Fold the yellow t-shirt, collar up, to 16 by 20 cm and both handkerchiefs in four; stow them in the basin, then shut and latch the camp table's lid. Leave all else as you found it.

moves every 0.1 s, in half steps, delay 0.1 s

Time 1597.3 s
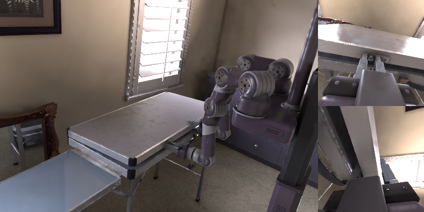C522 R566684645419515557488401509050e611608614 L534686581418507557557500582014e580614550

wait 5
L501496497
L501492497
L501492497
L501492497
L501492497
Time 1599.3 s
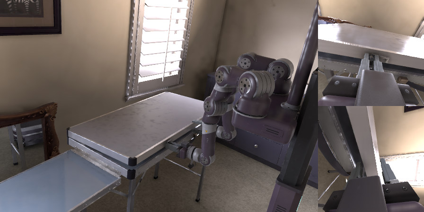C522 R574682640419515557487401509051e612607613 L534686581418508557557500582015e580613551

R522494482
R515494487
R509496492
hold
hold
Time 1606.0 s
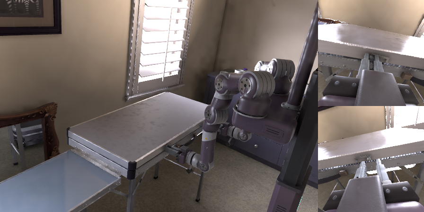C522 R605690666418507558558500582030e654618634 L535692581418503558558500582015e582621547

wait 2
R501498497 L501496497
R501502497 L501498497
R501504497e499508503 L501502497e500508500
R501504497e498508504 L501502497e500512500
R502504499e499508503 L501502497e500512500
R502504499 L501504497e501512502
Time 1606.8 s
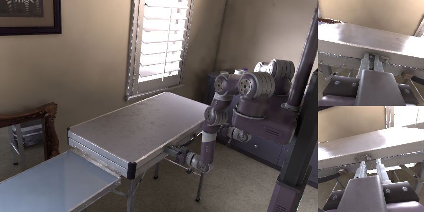C522 R605692666418507558558500582030e654620635 L534693581418502558558500582015e582623546

R501498497 L501496497500500500500
hold
R499496498
hold
hold
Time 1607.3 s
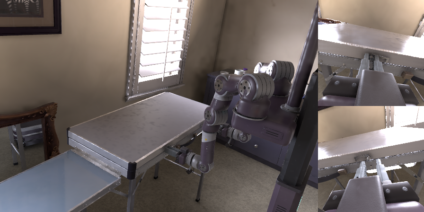C522 R605692666418507558558500582030e654620635 L534693581418503558558500582015e582623547

hold
R501496497 L501494497
hold
Re500500510 Le497500507
R502496499e499502516 Le494502512
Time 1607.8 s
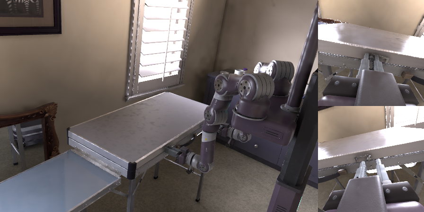C522 R605692666419507558558500582030e654620636 L534693581418503558558500582015e581622548

R502496499e499500513 Le494502512
Re499500506 Le497502507
Re499502503 Le498502501
hold
hold
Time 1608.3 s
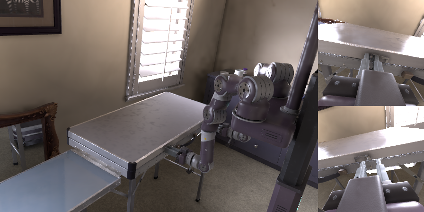C522 R605692666418507557558500582030e654620638 L535693581418503558558500582015e580622549

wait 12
L501498497495500503500
L501500497487500509500
L501500497480500514500
L501502497477500516500
L502502499475500517500
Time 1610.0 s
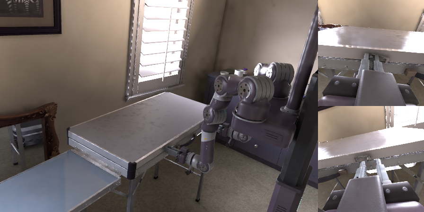C522 R605692666418507557558500582030e653620638 L534693581418502557557516581015e581623549

L502502499474500515500
L502502499473500516500
L502502499473500516500
L502502499473502516500
L502502499473502516500
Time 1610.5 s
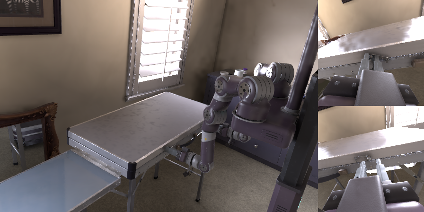C522 R605692666418507557558500582030e653620638 L534692580417502556551544574015e581623550

L502502499473502516500
L503502501474500515500
L503502501474500515500
L503502501473502516500
L503502501473502516500
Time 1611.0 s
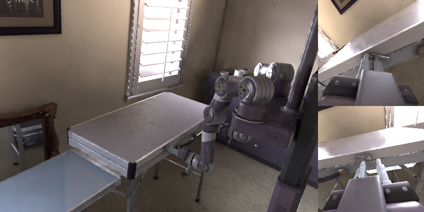C522 R605692666418507557558500582030e653620638 L534692580417501555541569560015e581623551

L503504501471502515500
L503504501471502515500
L503504501471502515500
L504504502474502515500
L504504502474502515500
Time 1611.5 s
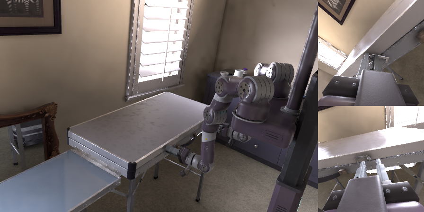C522 R605692666418507557558500582030e653620638 L534692580416500555527587541015e581624551

L504504502471502515500
L504504502471502515500
L504504502471502515500
L504506502471502515500
L504506502471504515500
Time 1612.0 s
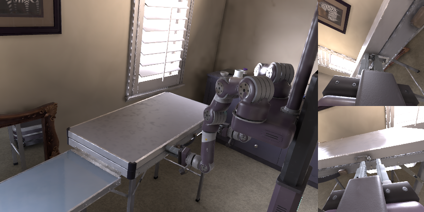C522 R605691666418507557558500582030e653620638 L534692580416499554511598519015e581624552

L504506502473504514500
L504506502473502514500
L504506502473502514500
L504506502476502511500
L504508502481502508500
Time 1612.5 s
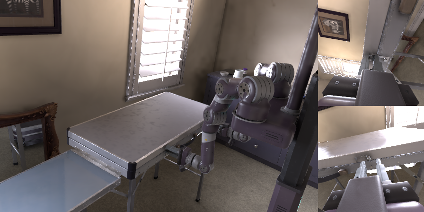C522 R606691666418507557558500582030e653620638 L534692580416498554495600496015e581625552

L503508501488502504500
hold
L503508501
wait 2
L503506501
L503504501
L503502501
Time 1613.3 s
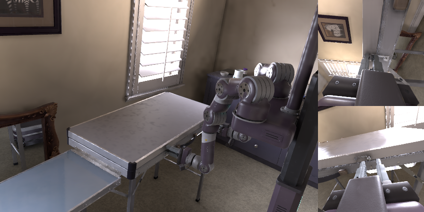C522 R605692666418507557558500582030e653620638 L534692580416498555492599492015e581625552

L503500501
L502496499
L502494499
L502492499
L502488499
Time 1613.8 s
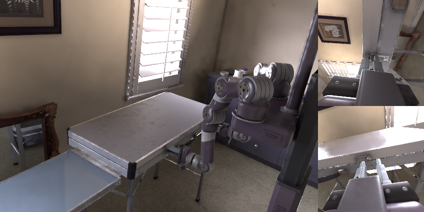C522 R605692667418507557558500582030e654620638 L534692580417501555494599490015e581623553

hold
L502488499
hold
hold
R501498497 L502490499
R496498498501500502500 L502494499
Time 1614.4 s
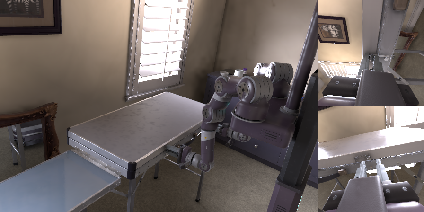C522 R605692667418507558558500582030e654620638 L534692580417502555496599490015e581622553

R494500499 L502498499
R493502500502500503500 L502504499504500502510
R490502500
R488502501
R488500501 L501504494
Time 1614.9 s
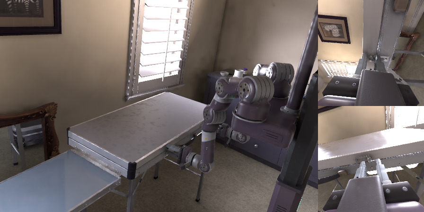C522 R603692667418505557558500582030e651622637 L535692581416500555494599492025e581624552

R492500498 L503502493
R494498499 L504500492499500498500
R496498501500500500497 L504498492498500497500
R496498501 L504498492498500497500
R496498501 L506498491498500497500
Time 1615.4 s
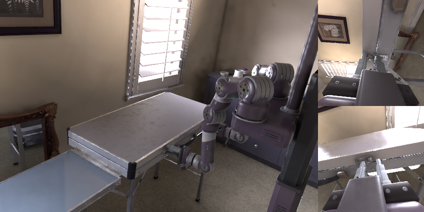C522 R601692668418505557558500582027e649622636 L535692580417502555496599491025e581623553

R496498501 L508498490498500497500
R497498499 L508496490498500497500
R496498498 L508494490498500497500
L509496489498500497500
R499498498 L509496489498500497500
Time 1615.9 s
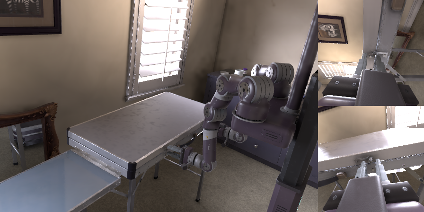C522 R600693668418505557558500582027e648622636 L537692578417506555499599488025e582620554

R500498500 L511494488
L509494489499500498500
L506496491499500498500
hold
hold
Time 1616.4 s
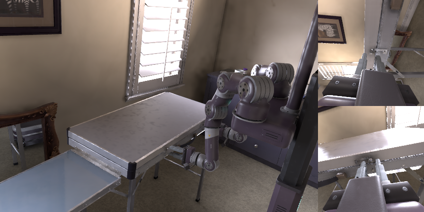C522 R600693668418505557558500582027e648622636 L539691575417509555501599486025e583619555

L501498497
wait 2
R499498498
R496498498500500500497
R494498499
R496498501501500497500
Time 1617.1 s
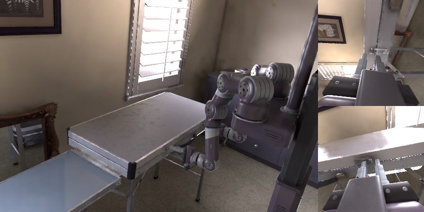C522 R599693669418505558558500582024e647622636 L539691575417509555501599486025e583619555

R496498501
R496498501
R496500501
R496500501
R496498501
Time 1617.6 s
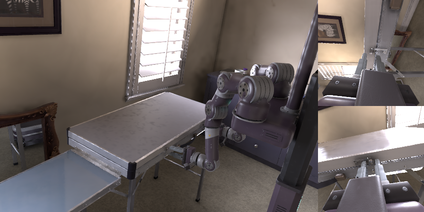C522 R597693669418506558558500582024e646622636 L539691575417509555501599486025e583619555

R496498501
R496498501
R496498501
R497498502
R497498502
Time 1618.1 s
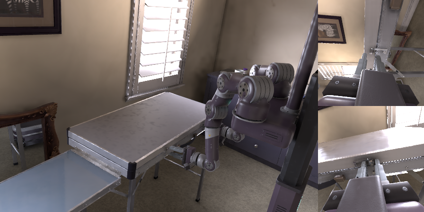C522 R596693670418506558558500582024e645622636 L539691575417509555501599486025e583619555

R494498502
R494498502500500500497
R501498497500500500497
hold
hold
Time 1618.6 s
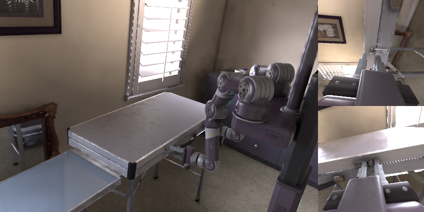C522 R596693671418506558558500582020e644622636 L539691575417509555501599486025e583619555

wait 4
R502496496
hold
hold
hold
R501498497500500500480
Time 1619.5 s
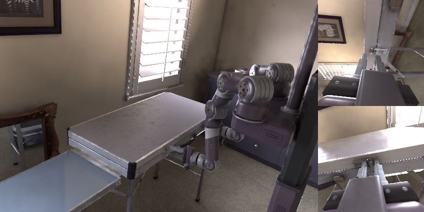C522 R596693670418506558558500582020e644622636 L539691575417509555501599486025e583619555

hold
R499498498
hold
hold
hold
R501498497507500495500
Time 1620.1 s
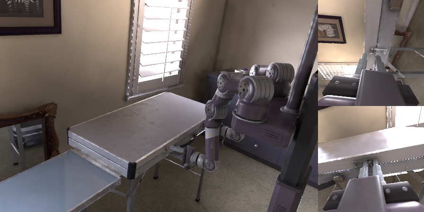C522 R596693671418506558558500582014e644622636 L539691575417508555501599486025e583619555

R501498497513500491500
R501498497520500486500
R501498497525500483500
R501498497525500483500
R499498496526500482500
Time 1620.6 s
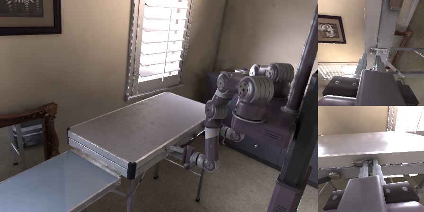C522 R596693671419506559557480580014e644622636 L539691575417509555501599486025e583619555

R499498496526500482500
R499498496526500482500
R499498496526500482500
R499500496526500482500
R498500494526500482500
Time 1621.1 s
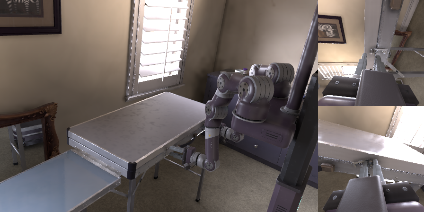C522 R596693671420505560551452571014e644622634 L539691575417509555501599486025e583619555

R498500494525500480500
R498500494525498480500
R498500494525498480500
R498500494525498480500
R497500492525498480500
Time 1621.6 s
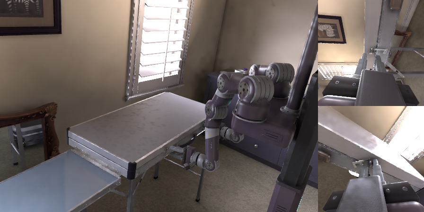C522 R596693671421503562541429557014e643623633 L539691575417508555501599486025e583619555

R497500492525498480500
R497502492525498480500
R497502492525498480500
R497502492525498480500
R497502492525498480500
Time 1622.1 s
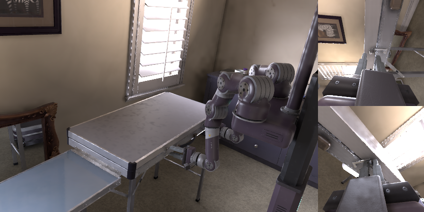C522 R597692672422502562527411537014e643624632 L539691575417508555501599486025e583619555

R496502491525498480500
R496504491525498480500
R496504491525498480500
R496504491525498480500
R496504491525498480500
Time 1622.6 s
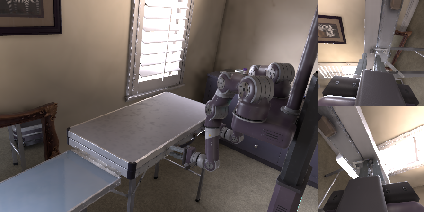C522 R597692672422499563511401513014e644625631 L539691575417508555501599486025e583619555

R496506491522498480500
R496506491522498480500
R496506491519498482500
R496506491514498485500
hold
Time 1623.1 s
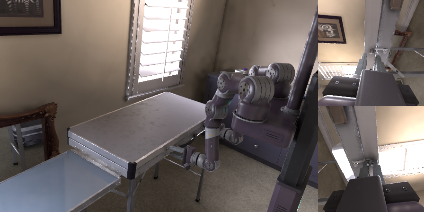C522 R597692672423497563496400491014e644626629 L539691575417508555501599486025e583619555

R497508492
hold
hold
R498504494
R500500493498498497512
hold
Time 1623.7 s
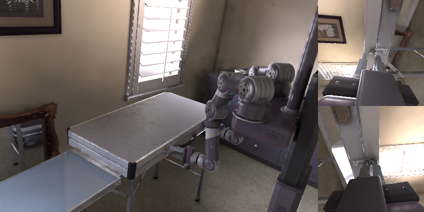C522 R597692672422497563494401489014e644625630 L539691575417508555501599486025e583619555

R503500491498498497515
R508496494497498495500
R513494494495500493504
R514494493495500493500
R516494491498500494505
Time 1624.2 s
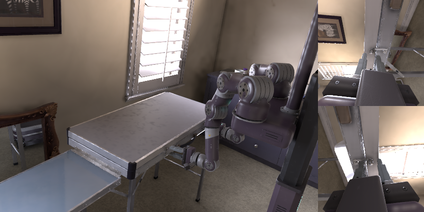C522 R598692670422503562490401492035e645621632 L539691575417508555501599486025e583619555

R518494490497500495500
R521492488497500495500
R520492491498500497500
R516494491498500497500
R508496494
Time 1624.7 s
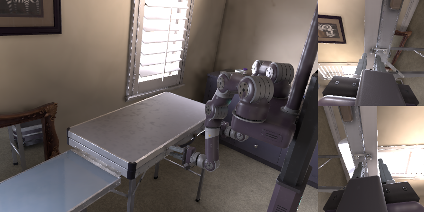C522 R604690668422509562485401495040e650617634 L539691575417508555501599486025e583619555

R504498495500500500503
hold
hold
hold
hold
R509488496497500495506 L504490485497500495511
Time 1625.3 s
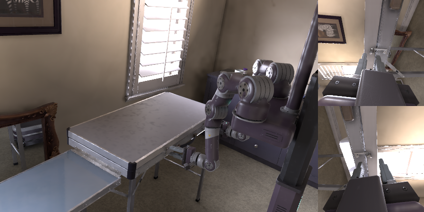C522 R604690667422509562485401496043e650617634 L539691575417509555501599486025e583619555

R523480494493498490520 L510480472493500490530
R530470491491498487500 L513470459491500484500
R535462488488498486512 L513462452489500481540
R534458486484496487500 L512458450492504478540
R530454484480492489512 L509456450495506479534
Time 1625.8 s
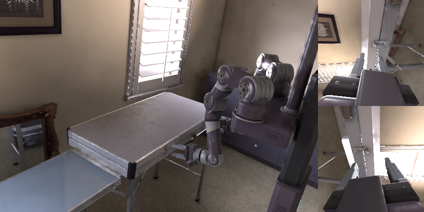C522 R612684665424523560474403504075e658601640 L542684567420524554514597478064e577605557

R527452484477490491500 L505454451498506480500
R525452483478490493507 L503454454499506481509
R520458486484490494500 L502460460499506484500
R515468490488492496500 L501468470499504488500
R508482494493496497500 L501480484501502494500
